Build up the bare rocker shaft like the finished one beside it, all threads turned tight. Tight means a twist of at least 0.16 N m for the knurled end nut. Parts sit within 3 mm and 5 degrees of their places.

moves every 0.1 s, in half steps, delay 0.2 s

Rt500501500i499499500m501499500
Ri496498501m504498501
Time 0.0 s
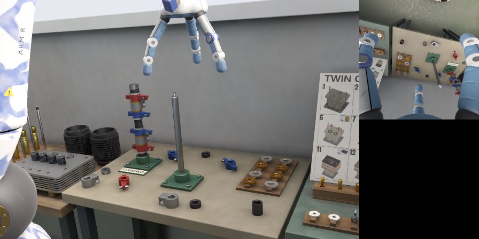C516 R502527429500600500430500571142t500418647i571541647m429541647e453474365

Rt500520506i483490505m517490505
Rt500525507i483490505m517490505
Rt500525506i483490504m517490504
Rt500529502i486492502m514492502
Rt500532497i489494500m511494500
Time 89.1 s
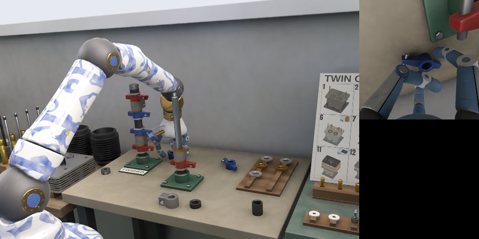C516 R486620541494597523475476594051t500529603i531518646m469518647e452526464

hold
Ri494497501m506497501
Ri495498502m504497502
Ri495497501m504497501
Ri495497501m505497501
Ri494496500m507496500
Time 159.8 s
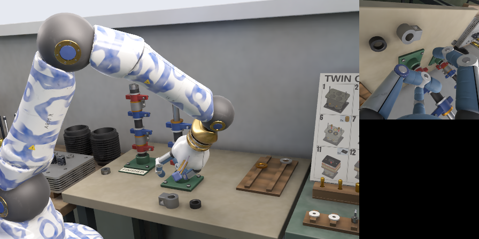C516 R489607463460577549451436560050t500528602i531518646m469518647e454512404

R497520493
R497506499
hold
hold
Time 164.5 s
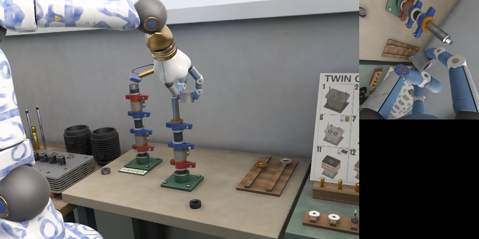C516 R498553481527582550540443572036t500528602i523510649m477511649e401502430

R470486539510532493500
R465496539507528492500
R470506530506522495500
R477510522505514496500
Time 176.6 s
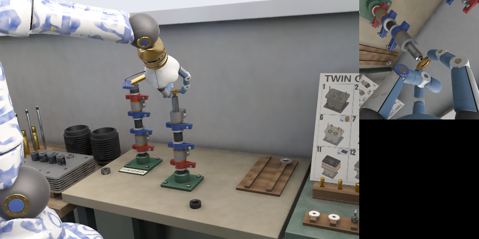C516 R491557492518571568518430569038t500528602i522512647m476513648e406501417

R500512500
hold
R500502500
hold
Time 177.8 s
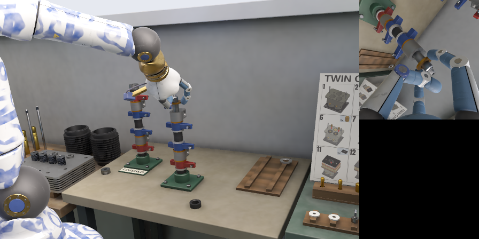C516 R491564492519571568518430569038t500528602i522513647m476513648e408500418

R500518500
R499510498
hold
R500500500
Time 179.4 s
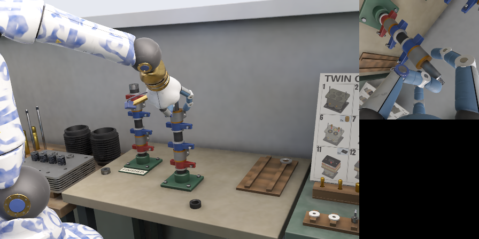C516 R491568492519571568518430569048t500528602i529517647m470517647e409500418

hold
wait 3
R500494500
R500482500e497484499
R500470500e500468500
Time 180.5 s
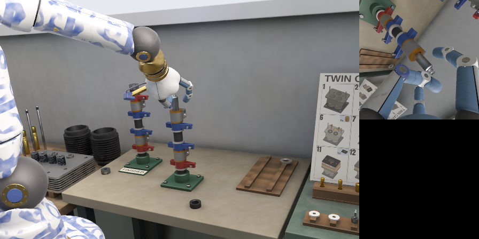C516 R491560492519571568518430569050t500528602i531518647m469517647e408493418

R500458500e498458501
R500458500e500458500
R500458500e499458498
R500460500e500458500
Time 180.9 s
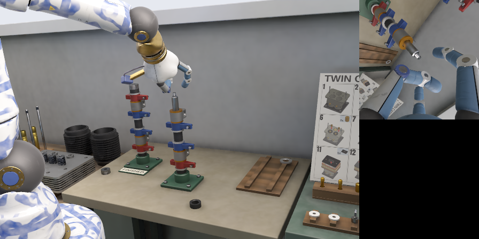C516 R491550492519571568518430569050t500528602i531518647m469517647e408484418

R500460500e500458500
R500458500e500458500
R500456500e499458498
R500458500e500458500
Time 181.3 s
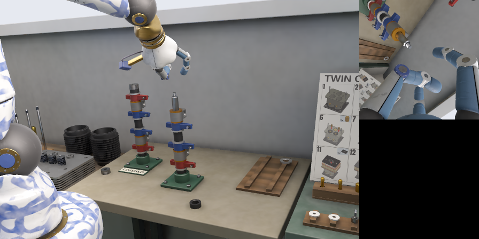C516 R491541492519571568518430569050t500528602i531518647m469517647e408475418

R500460500e500458500
R500460500e500458500
R500458500e500458500
R500460500e500458500
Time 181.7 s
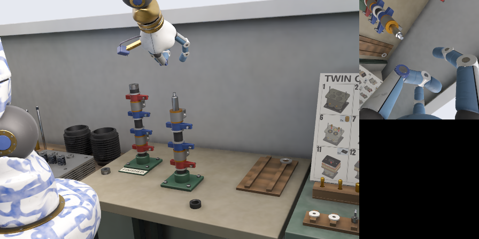C516 R491533492519571568518430569050t500528602i531518647m469517647e408466418

R500462500e500458500
R500468500e503458501
R500478500e503466501
R500490500
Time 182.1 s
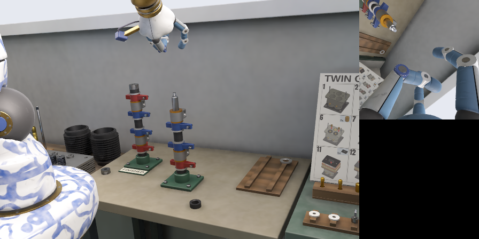C516 R491525492519571568518430569050t500528602i531518647m469517647e408457418

hold
hold
R496512520496500500500
R492528544492500502500
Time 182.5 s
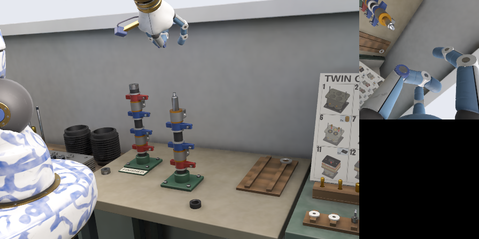C516 R491524492519571568518430569050t500528602i531518647m469517647e409455418

R488544568487498504500
R483552581482498504500
R481558589478498504500
R478560593476498505500
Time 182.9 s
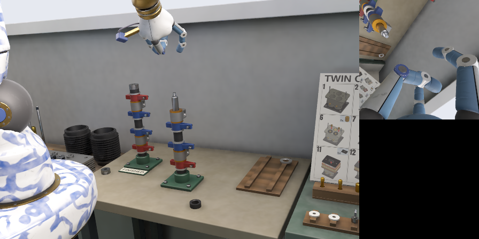C516 R488532505516578561519437575050t500528602i531518647m469518647e417456422

R477562595475500508500
R479560594472500507500
R478560593470500508500
R475564592470502508500
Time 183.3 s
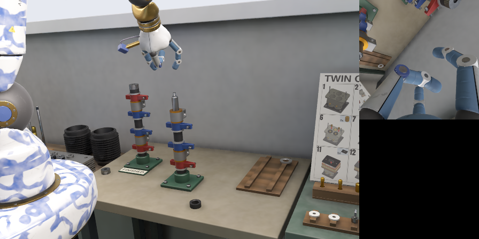C516 R484546524511589545522454586050t500528602i531518647m469518647e434460434

R474566590470502508500
R474568588469502506500
R474570584472502507500
R471574578476502505500
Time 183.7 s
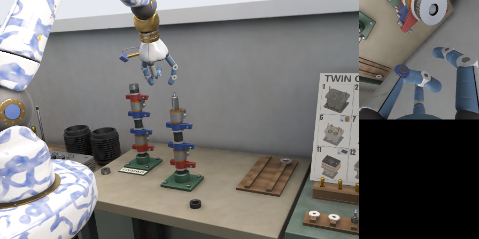C516 R479560543506597523525476594050t500528602i531518647m469518647e444473458

R468580571480502505500
R462586565484500503500
R462588554490500503500
R459592549495500503500
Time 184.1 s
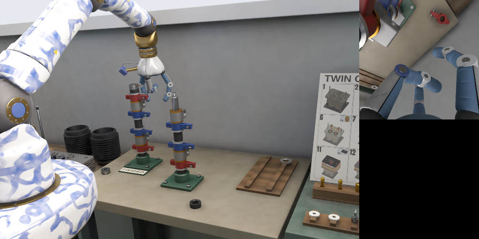C516 R472577558502600506526493596050t500528602i531518647m469518647e446493479

R458594542
R456594537
R457588532504500498500
R464580526505500497500
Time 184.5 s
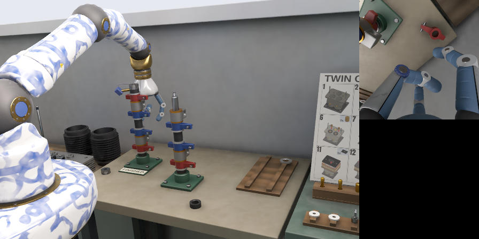C516 R463597567501600503526497596050t500528602i531518647m469518647e443510490

R471564518506500499500
R479542512
R489520505
R497506504502500499500
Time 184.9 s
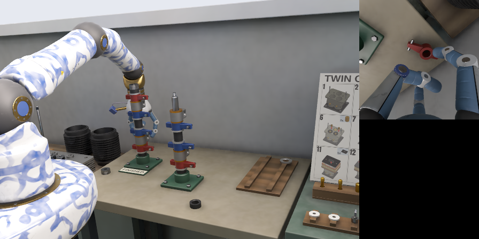C516 R456611571501600506526494596050t500528602i531518647m469518647e440518494

R500500500
hold
R500500500
R500518500
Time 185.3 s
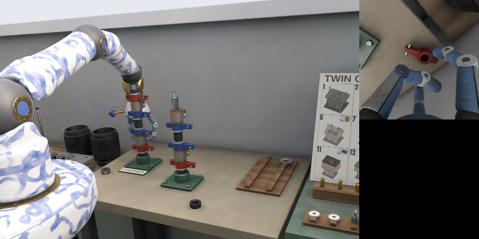C516 R456612572502600506526494596050t500528602i531518647m469518647e439518495

R501534502
R501534502
R500524500
R499512498
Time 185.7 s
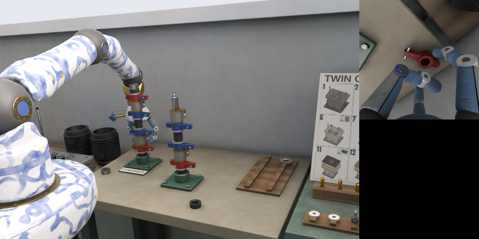C516 R456617572502600506526494596050t500528602i531518647m469518647e439522495

hold
hold
hold
Ri494496501m507496500
Ri496497502m505498502
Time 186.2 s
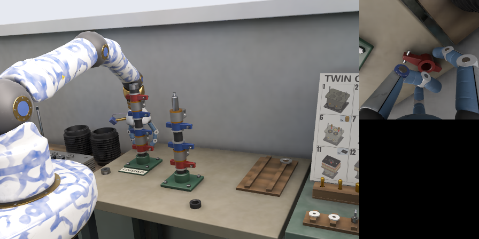C516 R456619572502600506526493596050t500528602i531518647m469518647e440523496

Ri496497501m505498501
Ri494497501m506497501
Ri493496499m507496499
Ri493496499m507496499
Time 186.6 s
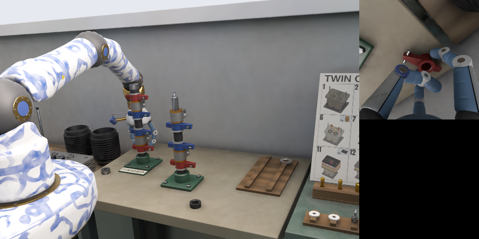C516 R456619572502600506526493596042t500528602i526515648m475515648e440523496

Ri492496499m507495499
Ri492496499m508496499
Ri493498499
Rm507499498
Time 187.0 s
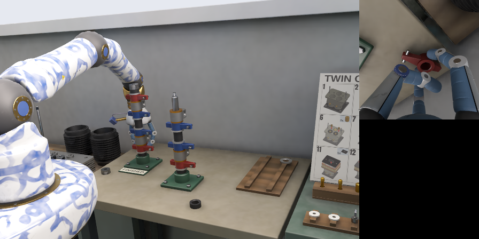C516 R456619572502600506526493596035t500528602i522511649m478511649e440523496

hold
hold
R508480494496496502500
R516454488492492502500
R524426482490486503500
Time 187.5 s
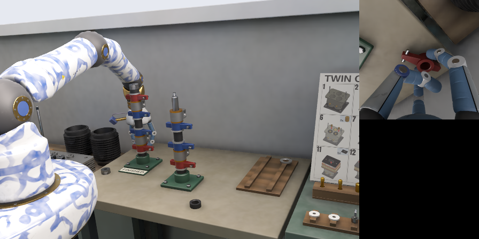C516 R456617571501600505525494597035t500528602i522511649m479511649e440522495

R529412477487484502500
R534402473486482502500
R534400470484482503500
R535402467486480502500
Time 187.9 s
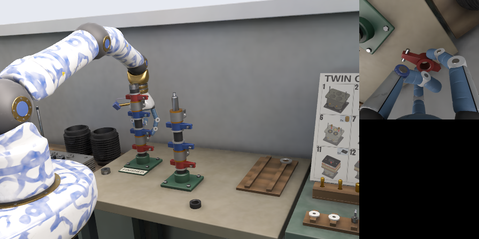C516 R462600567500600497514503599035t500528602i522511649m479511649e442516493

R536402465487478500500
R537404458488476499500
R540410450491474500500
R541416443496470500500
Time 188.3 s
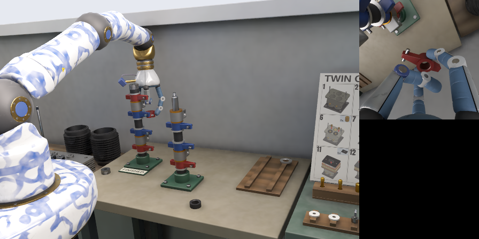C516 R470580559500599489499511599035t500528602i522511649m479511649e445509489

R544422435498468501500
R542430426503466501500
R544436421505464502500
R541444418506464504500
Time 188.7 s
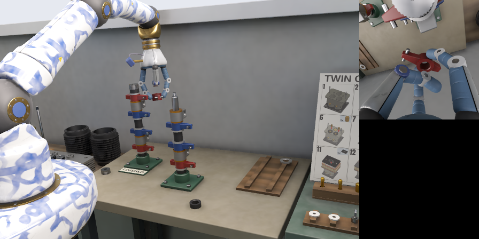C516 R479563545503599489476512596035t500528602i522511649m479511649e448492477

R538450417506464504500
R533456416509464505500
R528458415510466506500
R526464416508466507500
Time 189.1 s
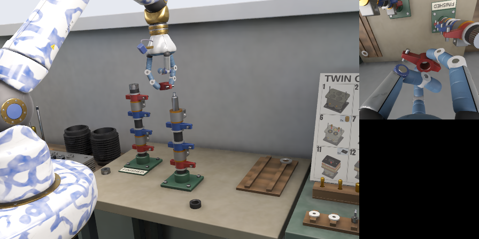C516 R487553528503600495451505587035t500528602i522511649m479511649e450476459

R525472417508464507500
R523480418509464509500
R519486420507466510500
R517496425507468510500
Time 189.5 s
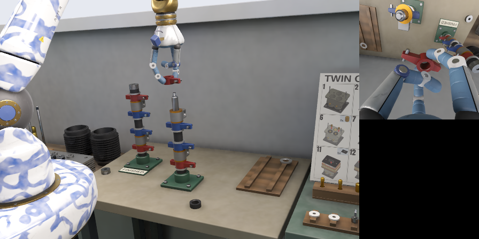C516 R492547510498600503430497572035t500528602i522511649m479511649e448468443

R516504432506470508500
R512508447503476507500
R508508465503484505500
R503506483502492504500
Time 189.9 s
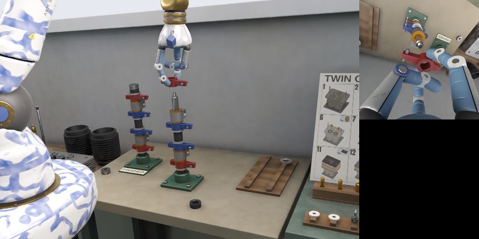C516 R495547496491599506417489555035t500528602i522511649m479511649e448465435

hold
hold
R500498500497500499500
hold
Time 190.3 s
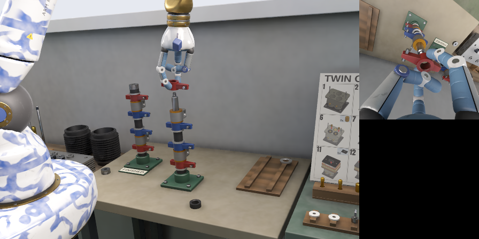C516 R495548494490599507415488552035t500528602i522511649m479511649e448465433

hold
R502508499497500493500
R502516499493500486500
R500522500494500487500
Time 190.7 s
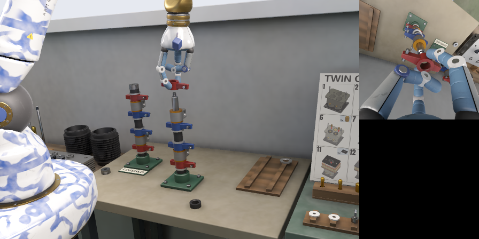C516 R495549494492600505415490552035t500528602i522511649m479511649e447465434

R498522501
R499522498
R500522500
R498524501
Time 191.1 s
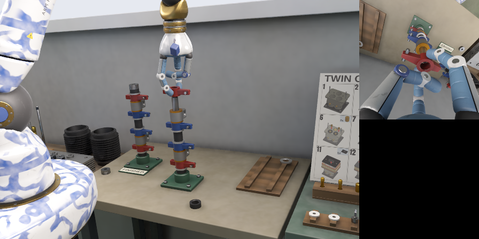C516 R495554494497600502415496552035t500528602i522511649m479511649e447465435

R500526500501500502500
R501520497508500512500
R505510496515500522500
R505504497518500529500
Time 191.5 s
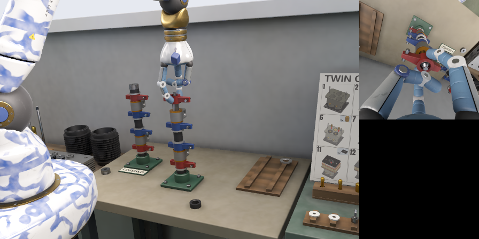C516 R495559494494600504415493552035t500528602i522511649m478510649e450466435

R505504496519500531500
R505506497519500531500
R505506497519500531500
R504508498518500529500
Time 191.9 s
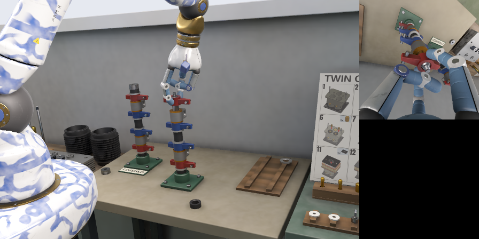C516 R496560494473595517419468549035t500528602i522511649m478510649e458470431

R504508498518500529500e550534476
R503510496519500531500
R503510496519500531500
R502512499517500530500
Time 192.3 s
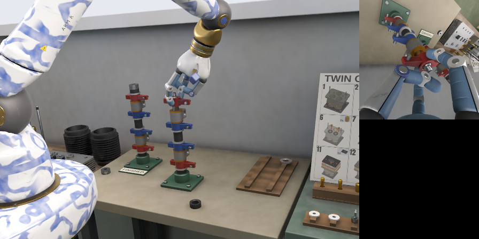C516 R496561494453584529428445543035t500528602i522510649m479510648e469477427

R502512499516500528500
R502512499511500519500
R500512500
hold
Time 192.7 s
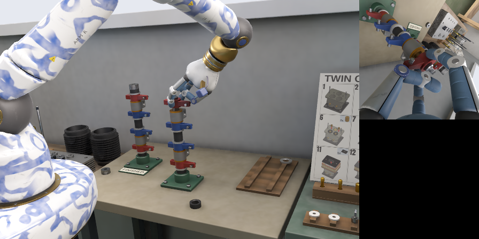C516 R496563494439570537440428536034t500528602i522510649m479510648e477486424

hold
hold
R497500499
hold
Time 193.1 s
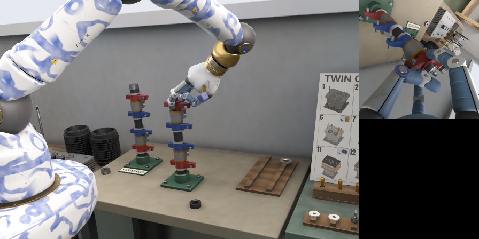C516 R496564494439569538441428536034t500528602i522510649m479510648e478486424

hold
Ri506504500m494504500
Ri505503499m495503499
hold
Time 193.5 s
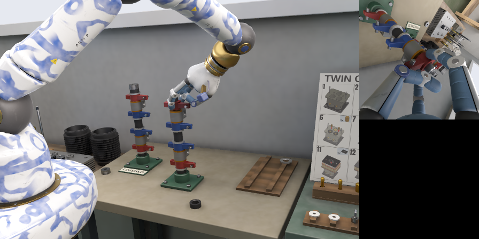C516 R496564493439569538441428536035t500528602i522510649m478510648e478486424

Ri507504500m494503499
Ri506504500m494504500
Rm495504500
Ri502503499m498503500
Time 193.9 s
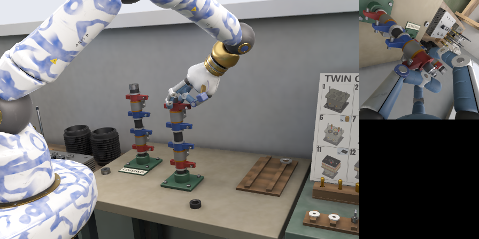C516 R496564494439569538440428536046t500528602i529515648m471514647e478486424

hold
Rm500501499
Ri500501499
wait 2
R520490486501508502500
R542482471501516502500m500501500
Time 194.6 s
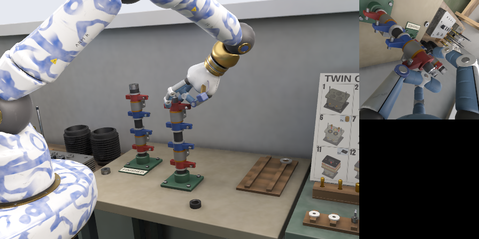C516 R496564494439569538440428536050t500528602i531518647m469517647e478486424

R561484464501526502500
R573492467501532502500
R577508476501536502500
R578524487500540500500
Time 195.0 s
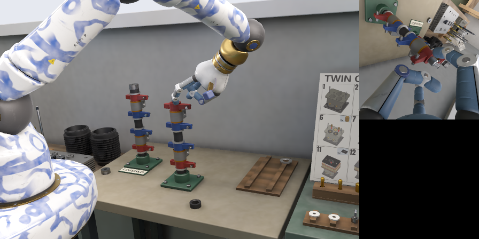C516 R505562488444569546447427543050t500528602i531518647m469518646e478487419

R574536498499540498500
R571544508496540497500
R570552515496540495500
R566558522496540495500
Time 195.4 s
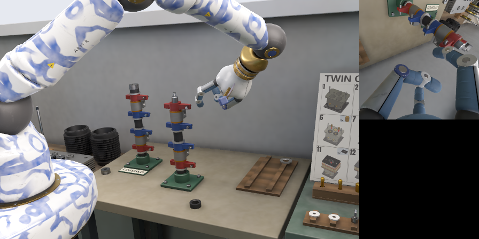C516 R522567486458569560461427556050t500528602i531518646m469518646e482492416

R566562526494540496500
R565562529494540496500
R564566531492540497500
R564566531492540497500
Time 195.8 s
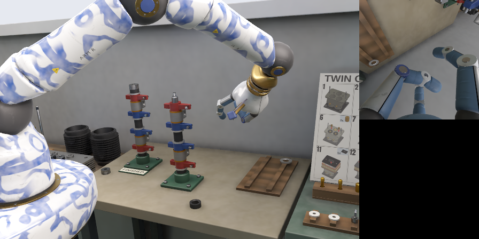C516 R537579491477572566477430568050t500528602i531518646m469518646e486499419

R565568533492540497500
R565566533495542498500
R565566533495540498500
R565564533493540499500
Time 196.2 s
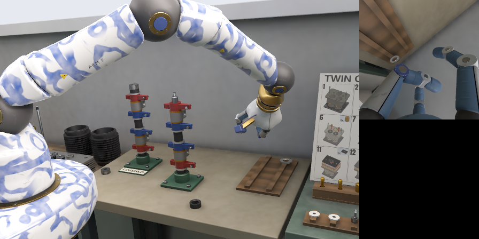C516 R551593497497575566498434575050t500528602i531518646m469518646e490508426

R562562532493538499500
R556556529493534499500
R544546523495528498500
R530532517497520499500
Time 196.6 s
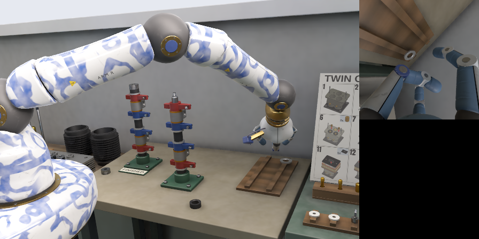C516 R565606504514578561519437576050t500528602i531518646m469518647e493520436

R515514508499510498500
R504504505
hold
hold
